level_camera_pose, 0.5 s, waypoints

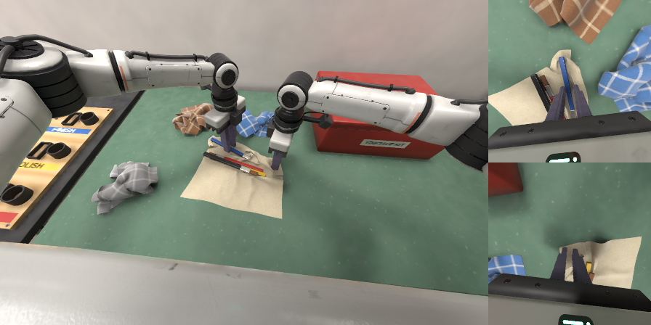R 106 461 327, 0 100 0, -37 0 -93, 14. L -51 457 399, 0 100 -1, 58 1 82, 21. Base. Head 6 54. Camera 1275, 0 81 58, 100 0 0
R527615332500600500463500407014 L487614350500600499558501582021 B500500500 E500500

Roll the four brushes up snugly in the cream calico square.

R526616332500600500463500407014 L487614350499600500558500581009
